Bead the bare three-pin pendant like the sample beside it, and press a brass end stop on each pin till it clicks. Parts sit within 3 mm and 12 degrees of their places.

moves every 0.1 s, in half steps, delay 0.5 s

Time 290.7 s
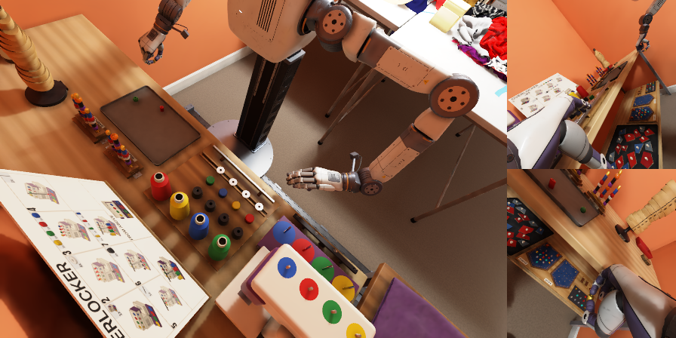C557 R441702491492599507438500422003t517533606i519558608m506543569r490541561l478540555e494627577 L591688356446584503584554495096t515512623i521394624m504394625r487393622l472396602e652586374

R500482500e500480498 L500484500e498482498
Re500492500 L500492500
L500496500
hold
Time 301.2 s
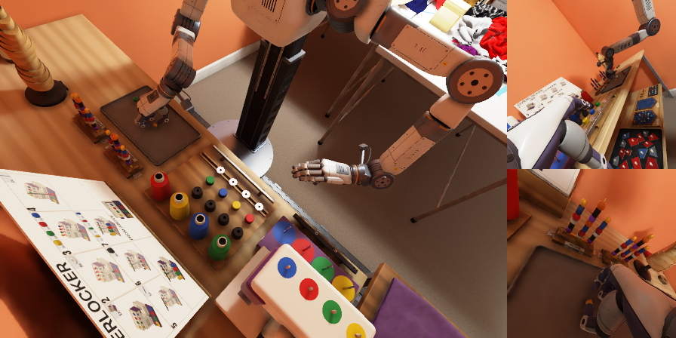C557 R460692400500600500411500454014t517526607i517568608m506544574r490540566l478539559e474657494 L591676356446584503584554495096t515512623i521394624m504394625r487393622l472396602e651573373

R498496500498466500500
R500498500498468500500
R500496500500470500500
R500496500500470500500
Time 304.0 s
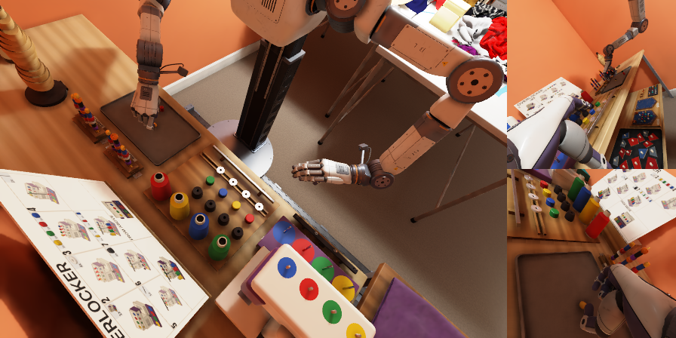C557 R460689399500600500497500400014t517526607i517568608m506544574r490540566l478539559e445641505 L591676356446584503584554495096t515512623i521394624m504394625r487393622l472396602e651573373

R500500500501504506500
R502500500503504510500
R502502502504504513500
R502502502504506517500
R502502502503508519500
R502502502505510523500
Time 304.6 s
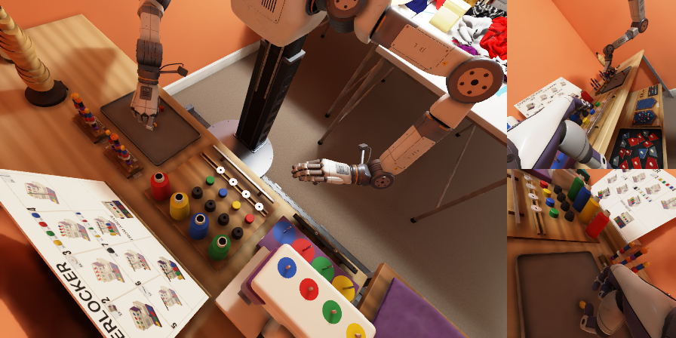C557 R460689399500600500497500400014t517526607i517568608m506544574r490540566l478539559e445641505 L591676356446584503584554495096t515512623i521394624m504394625r487393622l472396602e651573373

R502504502506512527500e515512480
R502504502508512531500
R500502502508514533500
R500504502507514535500
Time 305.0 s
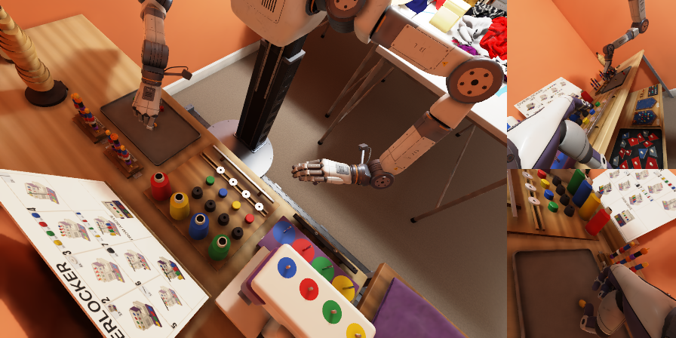C557 R460689400491600502493502400014t517526607i517568608m506544574r490540566l478539559e447643504 L591676356446584503584554495096t515512623i521394624m504394625r487393622l472396602e651573373

R502506502509516538500
R502506502509516540500
R502506502509514538500
R500506502508512533500
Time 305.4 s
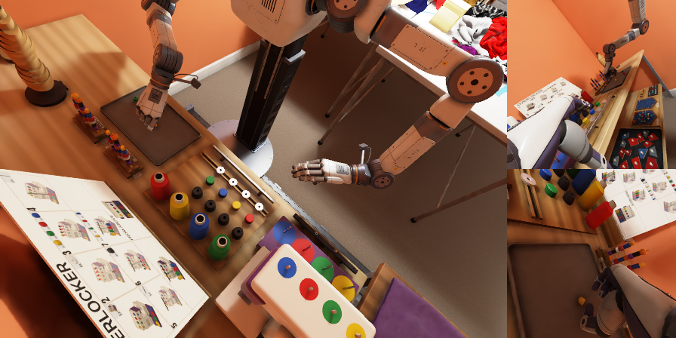C557 R460689400477597506486503401014t517526607i517568608m506544574r490540566l478539559e450646500 L591676356446584503584554495096t515512623i521394624m504394625r487393622l472396602e651573373

R500504500506512529500
R500504502504510527500
R500504502505508523500
R500504502505508519500
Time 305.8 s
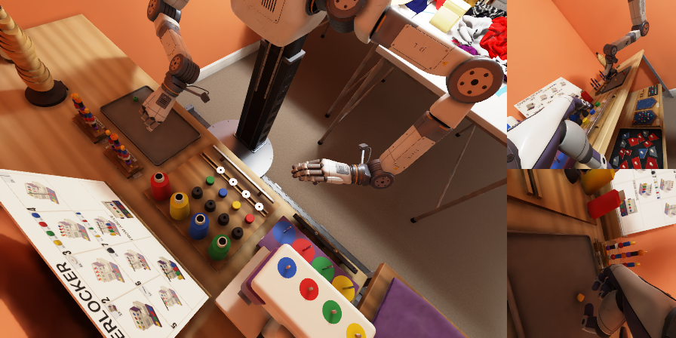C557 R459690401453587516474504404014t517526607i517568608m506544574r490540566l478539559e456649494 L591676356446584503584554495096t515512623i521394624m504394625r487393622l472396602e651573373

R500502500504506515500
R500502500503504510500
R500502500501504508500
hold
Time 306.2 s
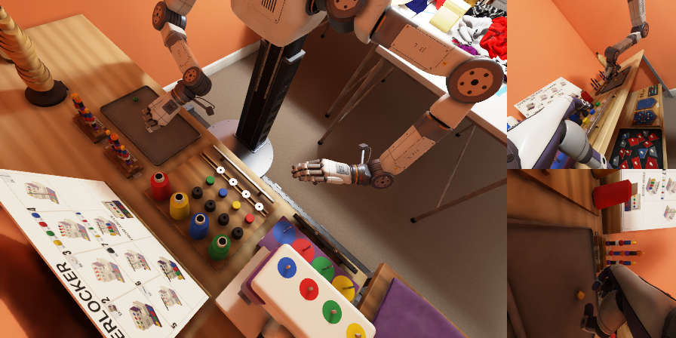C557 R458690402437574524466502406014t517526607i517568608m506544574r490540566l478539559e461651488 L591676356446584503584554495096t515512623i521394624m504394625r487393622l472396602e651573373

R500500500
hold
hold
R500502500
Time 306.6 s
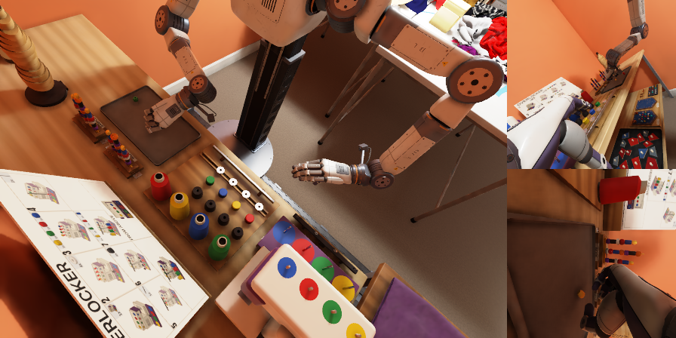C557 R458690402431566529462500408014t517526607i517568608m506544574r490540566l478539559e464652485 L591676356446584503584554495096t515512623i521394624m504394625r487393622l472396602e651573373

R500508500
R500512500
R500512500
R500512500
R500514500
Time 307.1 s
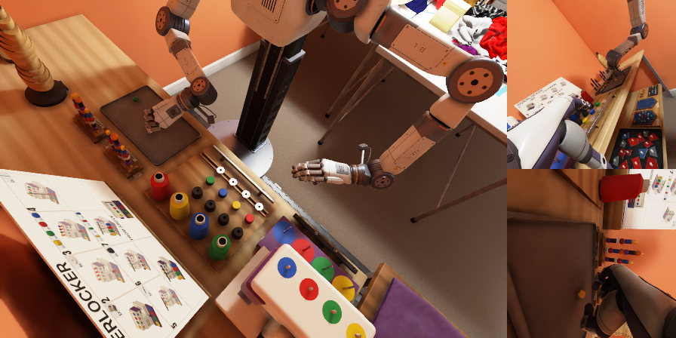C557 R458690402430565530460500408014t517526607i517568608m506544574r490540566l478539559e464652484 L591676356446584503584554495096t515512623i521394624m504394625r487393622l472396602e651573373

R500514500
R500512502
hold
R500504500
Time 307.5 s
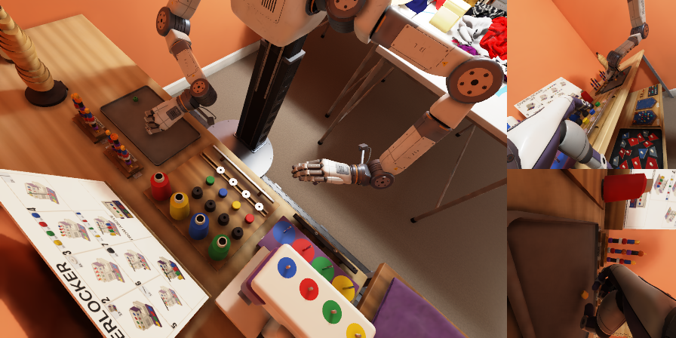C557 R458692402430565530460500408014t517526607i517568608m506544574r490540566l478539559e465652485 L591676356446584503584554495096t515512623i521394624m504394625r487393622l472396602e651573373

R500504500
hold
R500502500
R500502500
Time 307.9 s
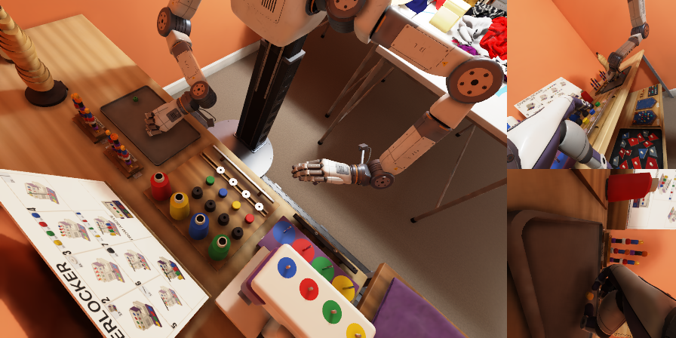C557 R458695403430565530460500408014t517526607i517568608m506544574r490540566l478539559e465653485 L591676356446584503584554495096t515512623i521394624m504394625r487393622l472396602e651573373

hold
R500502500
hold
hold
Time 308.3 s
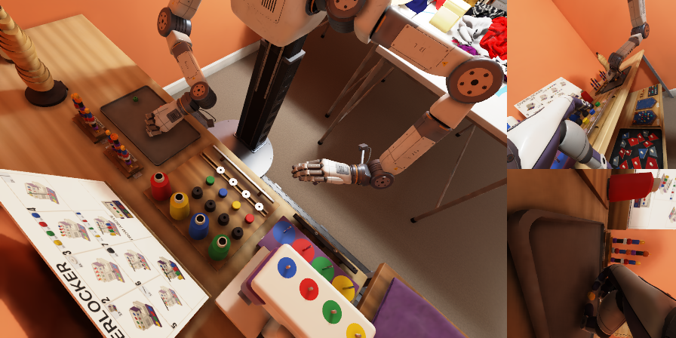C557 R458696403430565530460500408014t517526607i517568608m506544574r490540566l478539559e466653485 L591676356446584503584554495096t515512623i521394624m504394625r487393622l472396602e651573373

Rt500504500i500497500
Rt501505500i501495500
hold
Rt500502500i500495500
Ri500495500
Rt500502500i500495500
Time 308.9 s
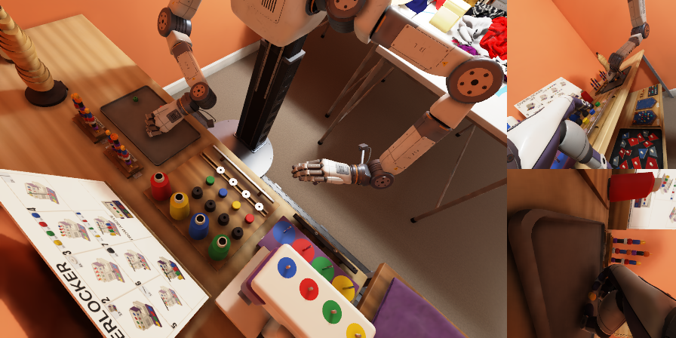C557 R458696403430565530460500408014t517526607i517568608m506544574r490540566l478539559e466653485 L591676356446584503584554495096t515512623i521394624m504394625r487393622l472396602e651573373

Rt500503500i500495500
Rt501503500i501495500
R500500500t500499499i500499499
Rt501502498i501497498m500500498r500500498l501500499
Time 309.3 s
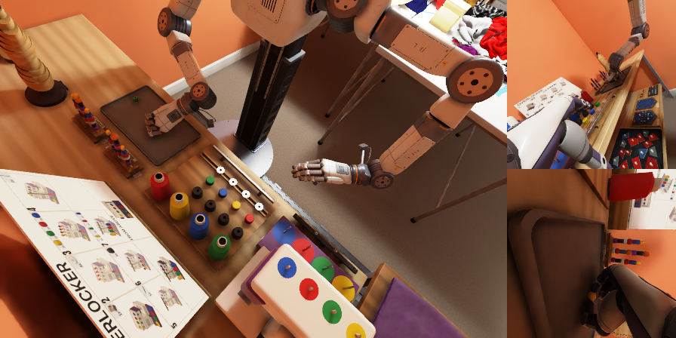C557 R458696403430565530460500408007t517531606i518563608m506544574r490540566l478539559e466653485 L591676356446584503584554495096t515512623i521394624m504394625r487393622l472396602e651573373

Rt500502498i500498498m500500497r500500497l501500497
Ri500498499m500500497r500500497
Rm500500497r500500497l500500498
Rt500501500m500500497r500501498l500501498
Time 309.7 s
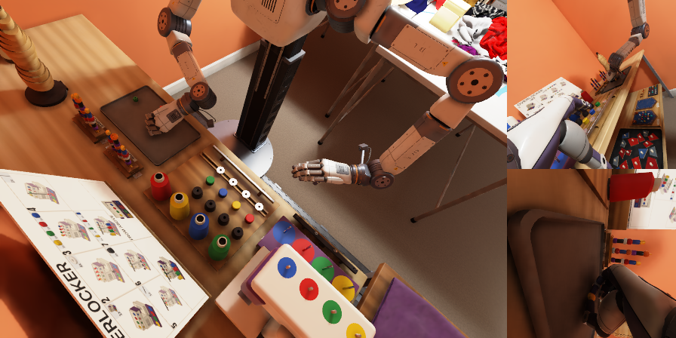C557 R458696402430565530460500408003t517533607i518558609m506544574r490540566l478539559e466653485 L591676356446584503584554495096t515512623i521394624m504394625r487393622l472396602e651573373

Rr500501498
hold
hold
hold
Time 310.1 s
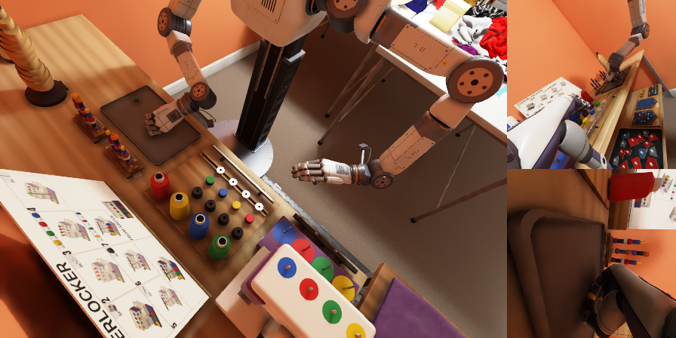C557 R458696403430565530460500408002t518534606i518558608m506544571r490540563l479539557e466653485 L590676356446584503584554495096t515512623i521394624m504394625r487393622l472396602e651573373

R500494500
R500488500
R498488500497500492500
R498490500492500483500e484494512
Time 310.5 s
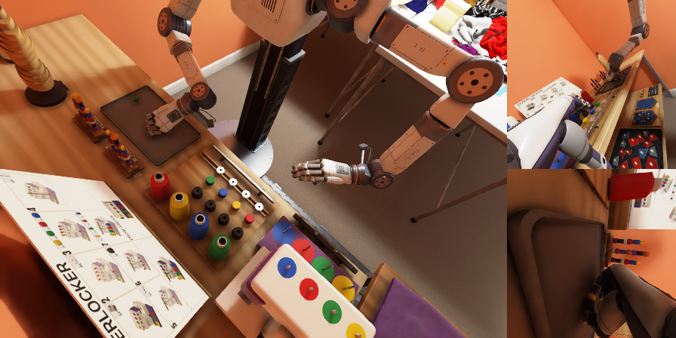C557 R458696403430565530460500408002t517534606i518558608m507544568r490541561l479540555e466653485 L591676356446584503584554495096t515512623i521394624m504394625r487393622l472396602e651573373

R498494502488500472500
R498496502487500466500
R498500502485500464500
R498500500485500464500
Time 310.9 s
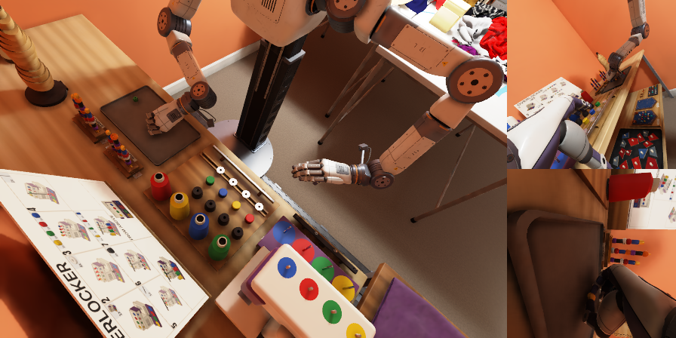C557 R458695403430565530460500408002t518534606i518558608m507544568r490541561l479540555e466653485 L591676356446584503584554495096t515512623i521394624m504394625r487393622l472396602e651573373

R500500500483500463500
R498500502483500461500
R498502502483500461500
R498502502485500462500
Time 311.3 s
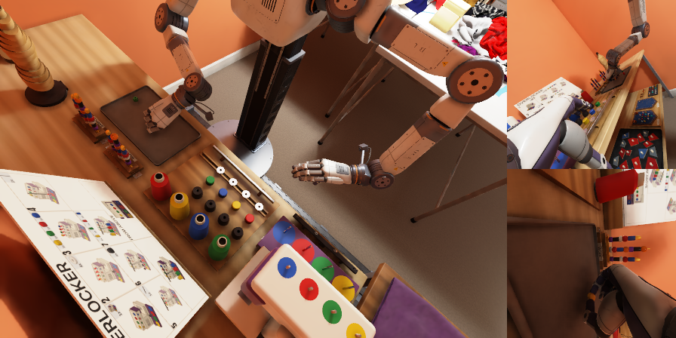C557 R458694402442577525460500408002t518534606i518558608m507544568r490541561l479540555e462652489 L590676356446584503584554495096t515512623i521394624m504394625r487393622l472396602e651573373

R498504500485500462500e479488533
R498506500485500464500
R498506502486500468500
R498504502487500474500
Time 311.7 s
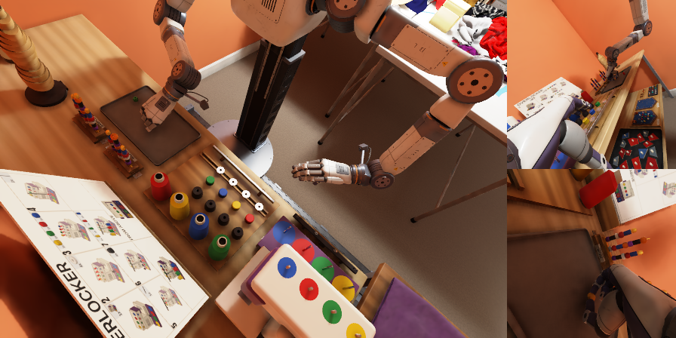C557 R458695402460590517460500408002t518534606i518558608m507544568r490541561l479540555e460651496 L591676356446584503584555495096t515512623i521394624m504394625r487393622l472396602e651573373

R498502500492500485500
hold
hold
hold
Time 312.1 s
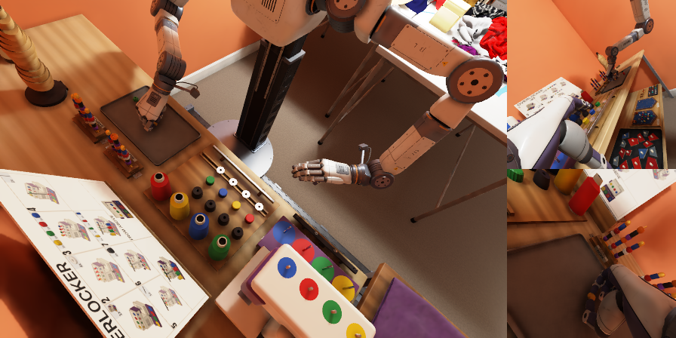C557 R459696402485599507461501408002t518534606i518558608m507544568r490541561l479540555e456649503 L591676356446584503584555495096t515512623i521394624m504394625r487393622l472396602e651573373

hold
R500504502
R500506502
R500508500
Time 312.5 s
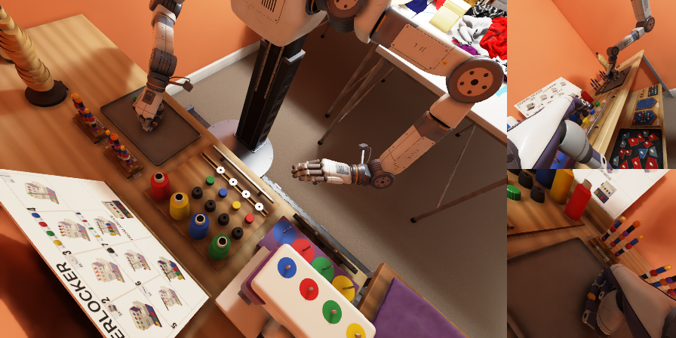C557 R459696402500600500461500408002t518534606i518558608m507544568r490541561l479540555e455648507 L590675356446584503584554495096t515512623i521394624m504394625r487393622l472396602e651573373

R500506500
R502504500
hold
R500502500
R498502502
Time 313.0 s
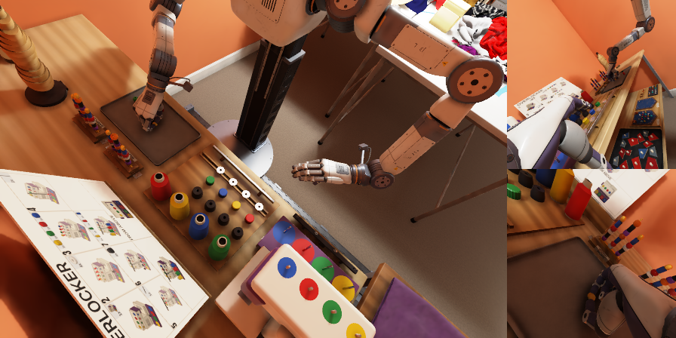C557 R459697402500600500461500408002t518534606i518558608m507544568r490541561l479540555e455648507 L591676356446584503584554495096t515512623i521394624m504394625r487393622l472396602e651573373

R496502501
R494502503l500500501
R492502503
R492502503
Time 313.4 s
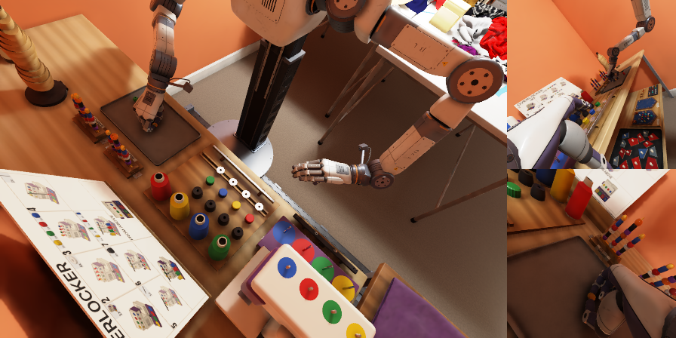C557 R459698402500600500461500408002t518534606i518558608m507544568r490541561l479540555e455648507 L591676356446584503584554495096t515512623i521394624m504394625r487393622l472396602e651573373

R494500503
R494500503
hold
R496502501
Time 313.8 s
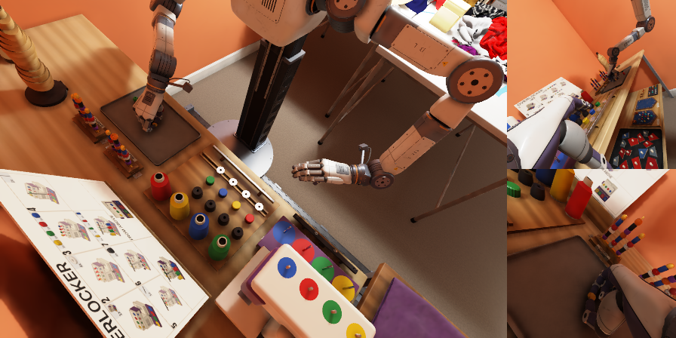C557 R459698402500600500461500408002t518534606i518558608m507544568r490541561l479541555e455648507 L591676356446584503584554495096t515512623i521394624m504394625r487393622l472396602e651573373

hold
hold
hold
R500496500
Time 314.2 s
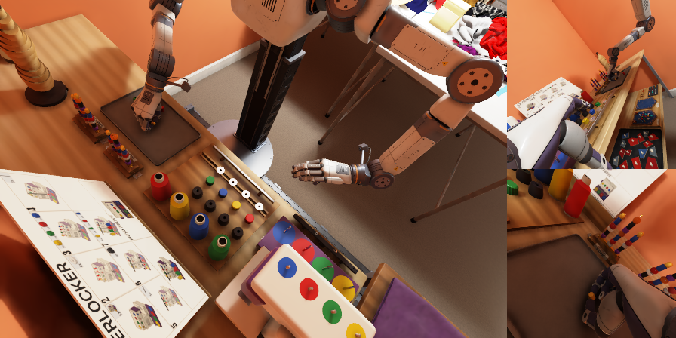C557 R458698403500600500461500408002t518534606i518557607m507544568r490541561l478541556e454648508 L591676356446584503584554495096t515512623i521394624m504394625r487393622l472396602e651573373

R500490500500500498500
R498486498497500492500l501500499
R500488498492500483500
R501494496488500472500
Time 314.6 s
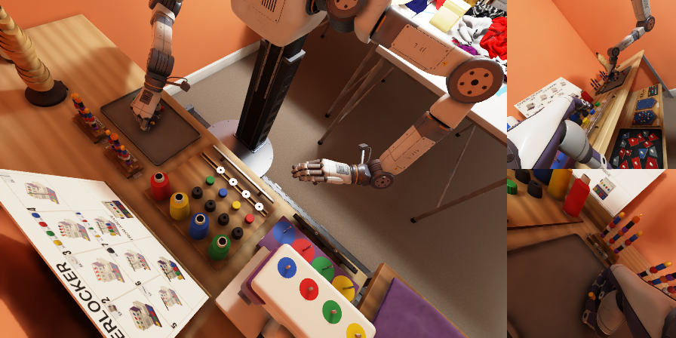C557 R457698403500600500461500408002t518534606i518557607m507544568r490541561l478541556e454648508 L591676356446584503584554495096t515512623i521394624m504394625r487393622l472396602e651573373

R503498494485500466500
R501500492485500464500
R503500490485500462500
R499502492483500461500
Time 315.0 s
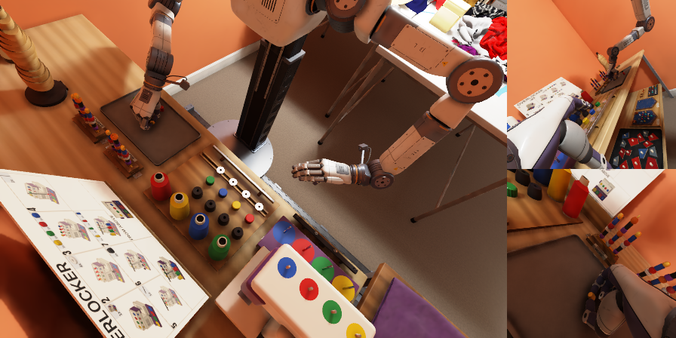C557 R457697403501600500461500408002t518534606i518558608m507544568r490541561l478541556e453647508 L590676356446584503584554495096t515512623i521394624m504394625r487393622l472396602e651573373

R501504492483500461500
R501506494485500466500
R501506496488500472500
R500506498492502483500
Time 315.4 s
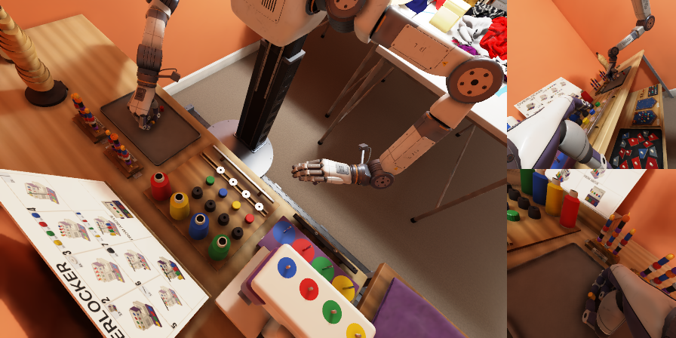C557 R458695401520598491461500408002t518534606i518558608m507544568r490541561l479540555e451645511 L591676356446584503584554495096t515512623i521394624m504394625r487393622l472396602e651573373

R500506500
hold
R500502500
hold
